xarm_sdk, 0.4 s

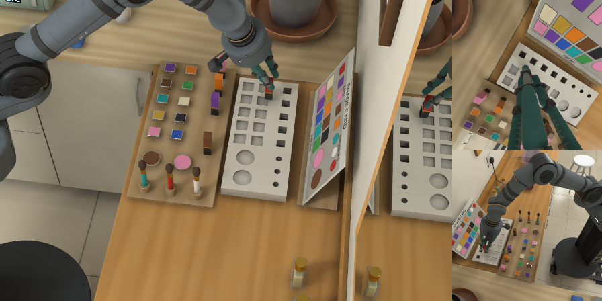R 760 31 112, 39 3 -92, 68 -69 26, 23. Base. Camera 237 -1028 1477, 21 54 -82, 94 -35 1
arm.set_servo_cartesian([760.2, 31.0, 112.3, 164.4, -16.8, 49.0])
arm.set_gripper_position(154)
base.move(0.0, 0.0, 0.0)

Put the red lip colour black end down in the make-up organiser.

arm.set_servo_cartesian([814.1, 42.6, 111.1, 163.1, -18.0, 49.4])
arm.set_gripper_position(104)
base.move(-0.1, 0.0, 0.0)
